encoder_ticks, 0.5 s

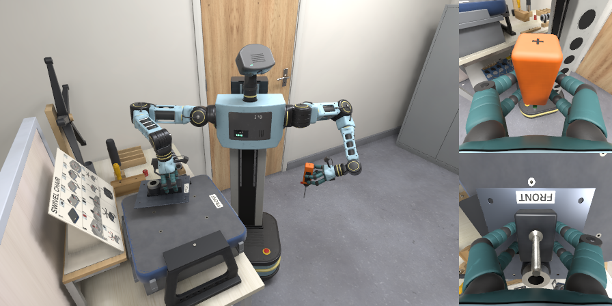R joints 19 95 -15 129 -81 89 -152, 351 -335 945, -1 7 -100, 99 16 0, 51, tips 19 -33 130, 19 34 131, -19 34 131, -19 -33 131. L joints 95 126 -139 113 128 -87 -41, 112 307 815, -21 -89 -40, -97 22 0, 35, tips 18 27 130, 19 -24 130, -19 -25 130, -19 26 131. Torso joints 648. Base. Camera 1214 -44 1635, -85 -4 -52, -4 100 -2
2265,3125,1879,3510,1131,3057,317,51,19,-33,130,19,34,131,-19,34,131,-19,-33,131,3129,3480,468,3337,3502,1063,1579,35,18,27,130,19,-24,130,-19,-25,130,-19,26,131,648,0,0,2048

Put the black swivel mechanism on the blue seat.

2267,3123,1887,3514,1129,3070,323,36,19,-4,120,19,-11,111,-19,-10,112,-19,9,113,3129,3479,468,3337,3502,1062,1578,20,19,-2,119,22,14,110,-16,15,108,-16,-15,109,648,1,0,2156
